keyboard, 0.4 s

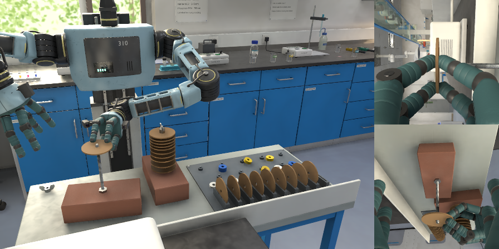R -363 310 653, 37 93 5, -14 0 99, 112, tips 19 -66 131, 19 66 131, -19 66 131, -19 -66 131. L -226 348 703, -3 0 -100, 0 100 0, 0, tips 19 7 131, 19 -6 131, -19 -5 131, -19 8 130. Base. Camera 534, 0 39 92, 100 0 0

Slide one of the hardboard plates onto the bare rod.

L> d1 f50 s1 i2
